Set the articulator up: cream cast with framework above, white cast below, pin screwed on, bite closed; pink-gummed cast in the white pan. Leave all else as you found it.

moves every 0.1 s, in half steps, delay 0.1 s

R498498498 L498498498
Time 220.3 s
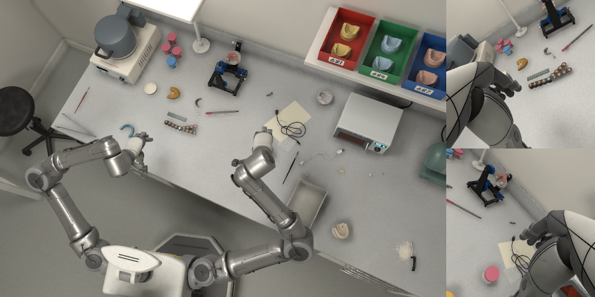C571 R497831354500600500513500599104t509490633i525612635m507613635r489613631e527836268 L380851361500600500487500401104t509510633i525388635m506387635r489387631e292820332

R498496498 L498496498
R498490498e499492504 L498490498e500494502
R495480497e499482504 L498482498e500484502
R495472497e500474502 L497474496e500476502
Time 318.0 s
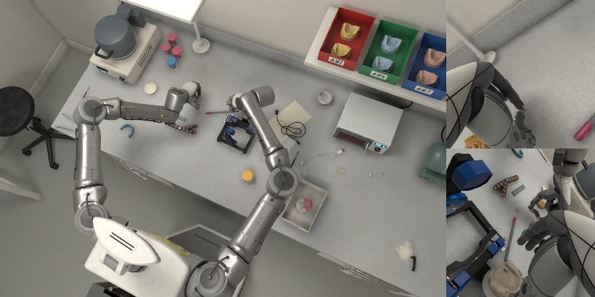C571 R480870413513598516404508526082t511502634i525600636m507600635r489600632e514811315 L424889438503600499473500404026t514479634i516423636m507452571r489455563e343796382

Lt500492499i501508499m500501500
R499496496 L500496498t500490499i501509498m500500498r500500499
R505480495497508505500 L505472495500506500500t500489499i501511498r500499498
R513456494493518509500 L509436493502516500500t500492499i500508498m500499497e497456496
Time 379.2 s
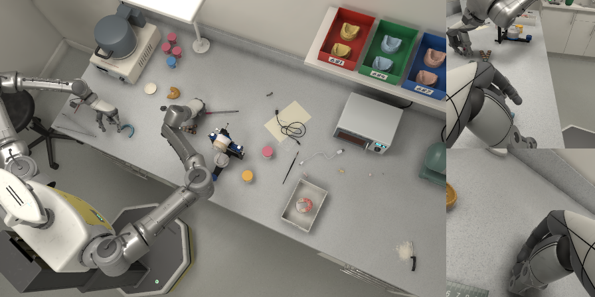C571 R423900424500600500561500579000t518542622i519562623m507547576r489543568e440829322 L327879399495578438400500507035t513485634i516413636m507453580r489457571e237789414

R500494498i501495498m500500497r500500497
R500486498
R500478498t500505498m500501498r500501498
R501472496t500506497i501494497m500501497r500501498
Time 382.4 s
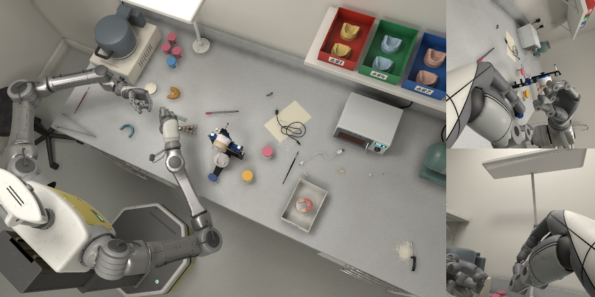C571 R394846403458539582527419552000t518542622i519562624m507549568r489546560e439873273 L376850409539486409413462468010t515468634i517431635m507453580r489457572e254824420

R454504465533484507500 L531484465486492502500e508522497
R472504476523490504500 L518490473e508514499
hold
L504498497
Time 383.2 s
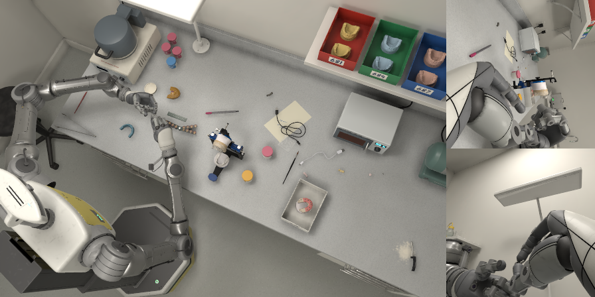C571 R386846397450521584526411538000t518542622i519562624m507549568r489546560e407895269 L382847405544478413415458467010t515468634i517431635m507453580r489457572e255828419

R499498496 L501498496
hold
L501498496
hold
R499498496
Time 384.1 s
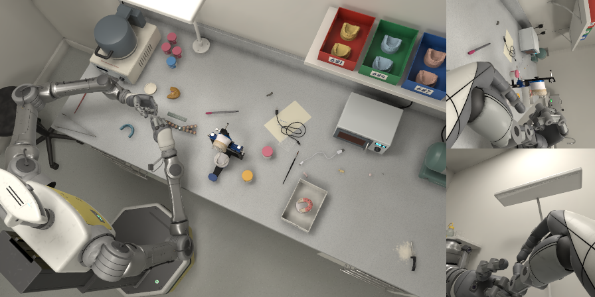C571 R386846397450521584526411538000t518542622i519562624m507549568r489546560e407895268 L383847402545475414416457467010t515468634i517431635m507453580r489457572e255830418

L509494480e503516495
L506496485e504512497
L505496491e504510497
hold
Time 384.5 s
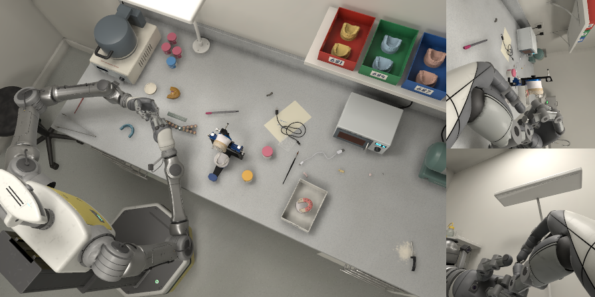C571 R386846397450521584526411538000t518542622i519562624m507549568r489546560e407895268 L385846399546473416416458467010t515468634i517431635m507453580r489457572e255834417

hold
L499498496
Lt501497500i500502500
Lt501496500i500504500
hold
Lt500497500i500504500
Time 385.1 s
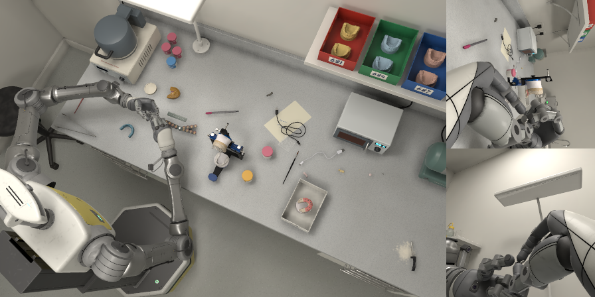C571 R386846397450521584526411538000t518542622i519562624m507549568r489546560e407894268 L385846399546473416416457467006t516465634i517433635m507453580r489457572e255835417

Lt500497500i500504500
Li500504500
Lt500497500i500504500
Lt500502500i501504500
hold
Lt500496499i500503499m500500499r500500499
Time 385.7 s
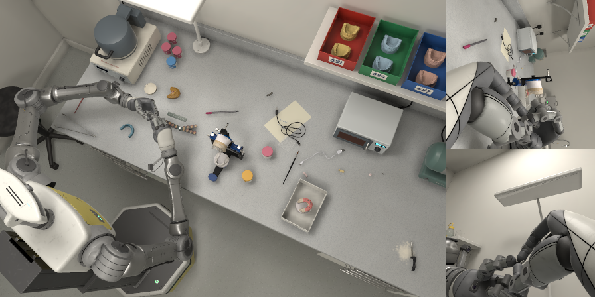C571 R386846397450521584526411538000t518542622i519562624m507549568r489546560e407894268 L385846399546473416416457467002t516464634i517439636m507453580r489457572e255835417

Lt501491498i501507497m500500497r500500497
Lt501488497i501509496m500500496
Lt501490497i502509496r500500497
Lt501490497i502510497m500500497r500500497
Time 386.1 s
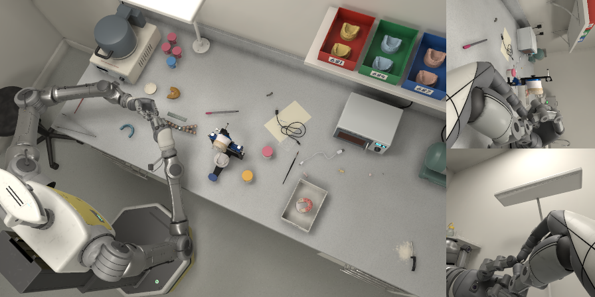C571 R386846397450521584526411538000t518542622i519562624m507549568r489546560e407894268 L385846399546473416416457467000t516462634i517440635m507453577r489457569e255835417

Lt501490497m500500497r500500497
Rt500506497i501494498r500501500 Lt500491497m500500497r500500497
Lt500491497m500500497r500499497
Lt500490497m500500497r500499497
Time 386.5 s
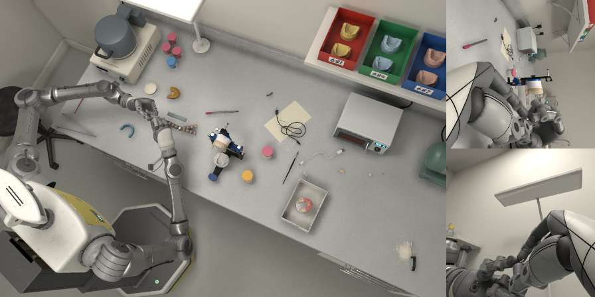C571 R386846397450521584526411538000t518542622i519562624m507549568r489546560e407894268 L385846399546473416416457467000t517462634i518440635m507453574r489457565e255835417

Rt500505498i501495498 Lt500490497m500500497r500499497
Rt500505498m500500501r500500501 Lt501490497m500500497r500499497
Rt500505498r500499501 Lt501490497m500500497
Rt500505498 L504498497t501490497m500499497r500499499
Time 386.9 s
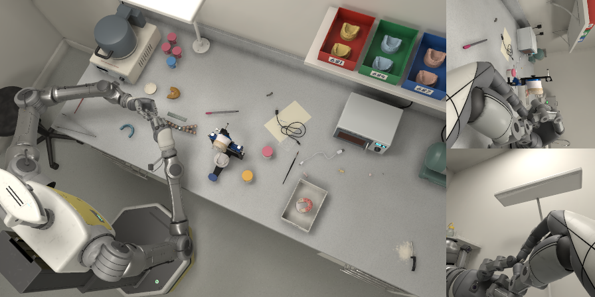C571 R386846397450521584526411538000t518542622i519562624m507549568r489547560e407894268 L385846399546473416416457467000t517462634i518440635m507453570r489455561e255835417

Lt501490497r500498499
hold
Rt500506498
Rt500506498i500494497
Rt500505498i500495498
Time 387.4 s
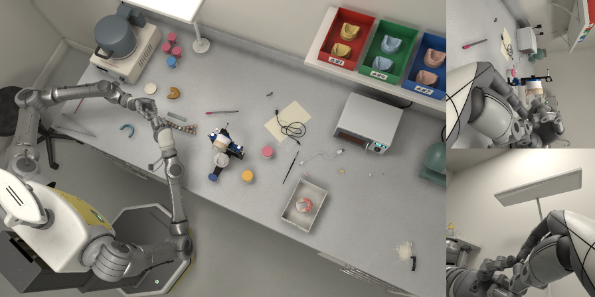C571 R386846397450521584526411538000t518542622i519562624m507549569r489546561e407894268 L385846399546473416416457467000t516463634i518441635m507451568r489453560e255835417

Rt500501499i500498499
Rt500499500i501500500
Ri501501500
Rt500498500
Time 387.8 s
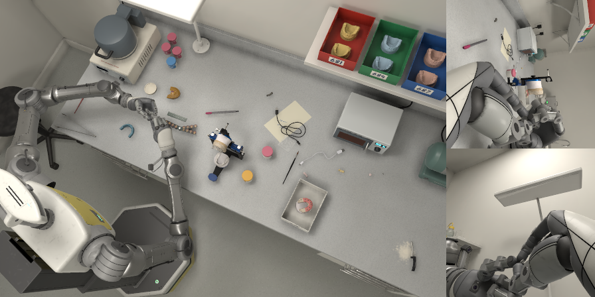C571 R386846397450521584526411538000t518542622i519562624m507549569r489546561e407894268 L385846399546473416416457467000t516463634i518441635m507451568r489453560e255835417

Ri500502500
Rt499496500i499504500
Rt499493500i499508500m500499503r500499503
Rt499493500i499507500m500498507r500499506
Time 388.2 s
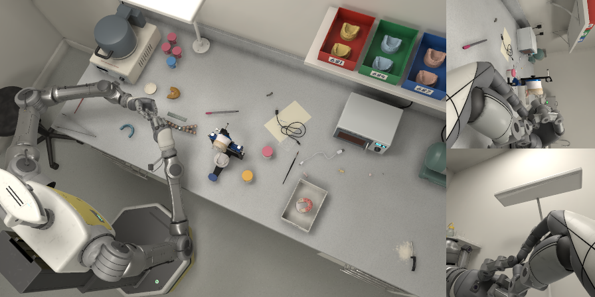C571 R386846397450521584526411538001t518540622i519564624m507549569r489546561e407894268 L385846399546473416416457467000t516462634i518440635m507451568r489453560e255835417

Ri499503500m500498508r500498507
Rm500500507r500499506
Rm500500505r500499504
R501498496i500499500r500500503
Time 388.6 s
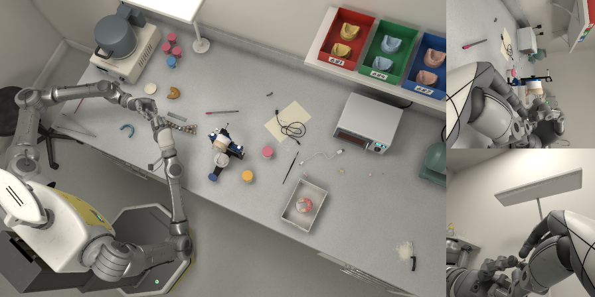C571 R386846397450521584526411538009t517533622i518570624m507547577r489544568e407894268 L385846399546473416416457467000t516462634i518440635m507452568r489453560e255835417

R504496489
R509494480r500500501
R516492471
R520490462
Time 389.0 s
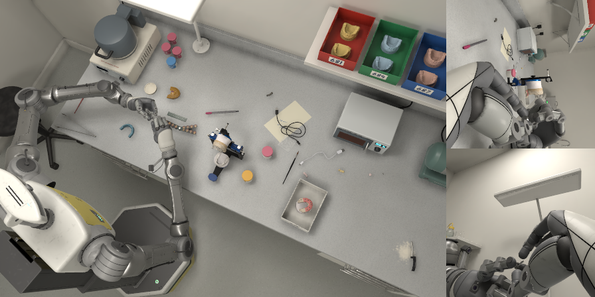C571 R387845395450521584526411538009t517533622i518569624m507547580r489544571e408894267 L385846399546472416416457467000t516462634i518440635m507451568r489453560e255835417

R529486451
R532484444
R522490460
hold
